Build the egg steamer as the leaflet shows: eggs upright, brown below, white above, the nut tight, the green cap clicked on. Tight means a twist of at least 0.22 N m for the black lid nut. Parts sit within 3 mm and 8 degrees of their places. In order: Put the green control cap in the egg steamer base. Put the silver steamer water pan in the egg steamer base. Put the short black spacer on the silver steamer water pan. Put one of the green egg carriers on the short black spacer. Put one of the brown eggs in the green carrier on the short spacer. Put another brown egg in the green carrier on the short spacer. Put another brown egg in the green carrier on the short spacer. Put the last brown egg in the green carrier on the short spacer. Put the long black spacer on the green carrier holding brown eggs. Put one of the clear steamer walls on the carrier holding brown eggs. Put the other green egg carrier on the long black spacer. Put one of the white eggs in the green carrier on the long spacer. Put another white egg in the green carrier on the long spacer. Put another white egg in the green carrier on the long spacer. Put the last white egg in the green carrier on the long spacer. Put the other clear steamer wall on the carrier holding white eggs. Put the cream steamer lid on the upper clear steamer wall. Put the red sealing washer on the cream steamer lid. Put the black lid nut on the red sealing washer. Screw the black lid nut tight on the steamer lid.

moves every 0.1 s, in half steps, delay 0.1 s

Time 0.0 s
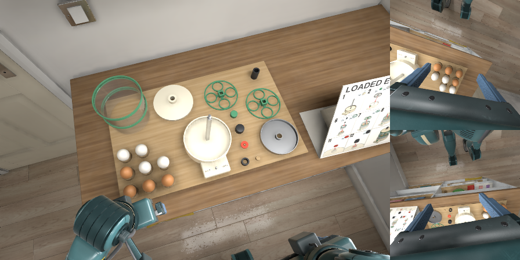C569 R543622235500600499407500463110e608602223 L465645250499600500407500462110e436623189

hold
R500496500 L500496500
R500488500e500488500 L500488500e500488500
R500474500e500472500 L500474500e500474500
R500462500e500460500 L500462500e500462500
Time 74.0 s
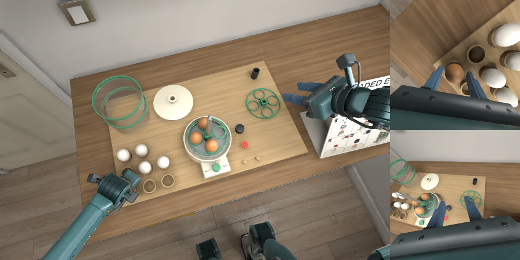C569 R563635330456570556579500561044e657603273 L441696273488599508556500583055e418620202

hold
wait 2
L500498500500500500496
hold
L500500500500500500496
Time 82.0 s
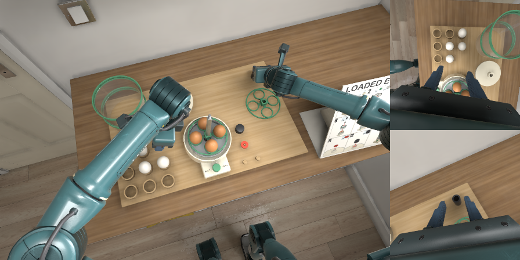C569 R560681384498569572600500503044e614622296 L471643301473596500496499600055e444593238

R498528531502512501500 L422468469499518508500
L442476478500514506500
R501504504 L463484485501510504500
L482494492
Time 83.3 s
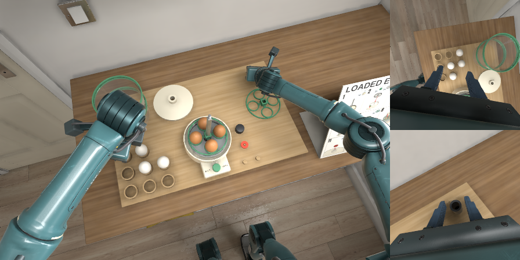C569 R559694391505569572600499494044e601631296 L451635294467594505512499599055e434592225

hold
hold
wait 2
R500500500500500500460
R500500500500500500460
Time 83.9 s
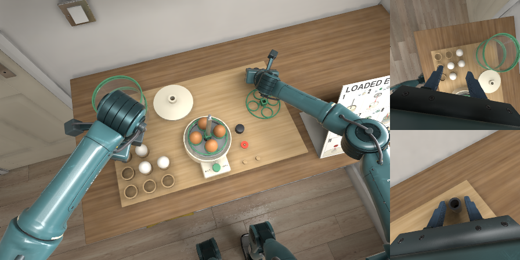C569 R559696391505569573600499494044e600633296 L451635294467594505512499599055e434592225

R500500500500500500460
R500500500500500500466
hold
hold
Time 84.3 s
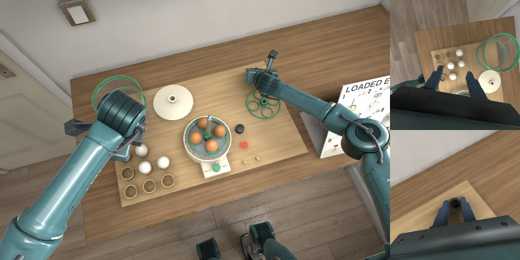C569 R559696391505569573600499494027e600633296 L451635294467594505512499599055e434592225

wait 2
R500472500
R496444494
R482422477500492500500 L500498500
R467418455500486500500e546438503
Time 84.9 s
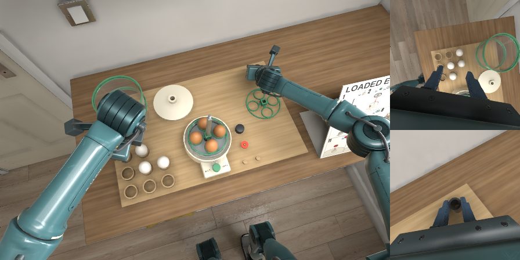C569 R558688390505569573600499495027e602629296 L451635294467594505512499599055e434592225

R458416442500482500500e545438498
R452418435498480499500e538440494
R450422435498478499500
R450422435500478500500
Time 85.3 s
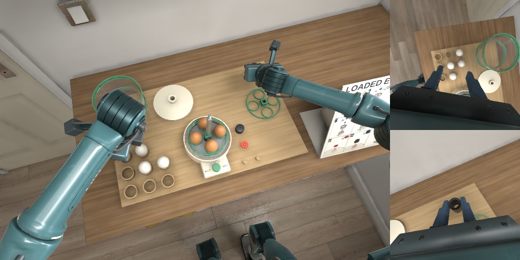C569 R550671378495569573600499508027e611617296 L451635294467594505512499599055e434592225

R451422433500478500500
R449422432500478500500
R448424430498478499500
R447430427498478499500
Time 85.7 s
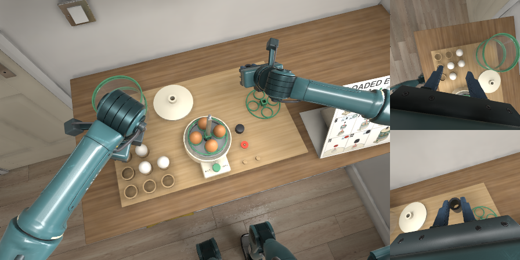C569 R539655363483568571597499524027e616608294 L451635294467594505512499599055e434592225

R444438422500478500500e497460491
R441446419500478500500
R438456414500480500500
R436462413500480500500
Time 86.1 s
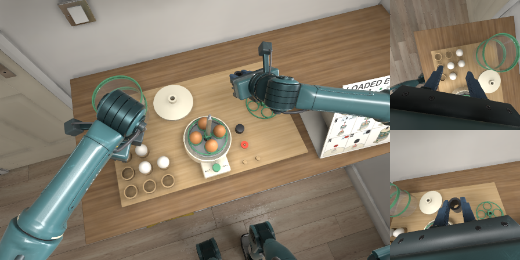C569 R528642347473569567592499539027e616600292 L451635294467594505512499599055e434592225

R435466411500478500500
R437468411498478499500e473472493
R443472418498480499500e471474492
R450476430500484500500e472480495
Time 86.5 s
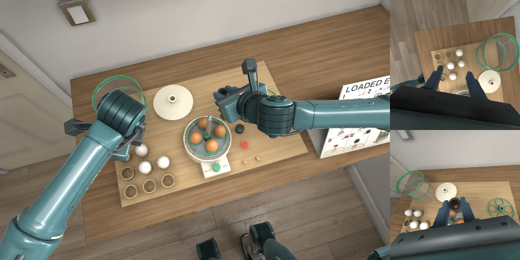C569 R514634328463569562585499552027e610594291 L451635294467594505512499599055e434592225

R462482449499488502500e479484495
R475490466499492502500e486492497
R489494484500496500500
hold
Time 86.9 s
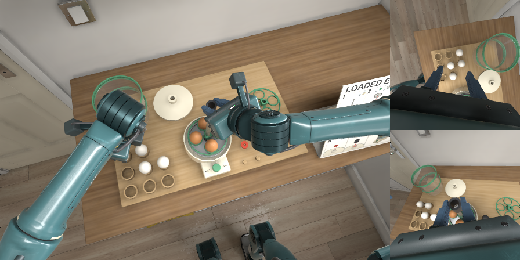C569 R507631318458569559581499559027e606591290 L451635294467594505512499599055e434592225

hold
hold
hold
R502524501
R500546500
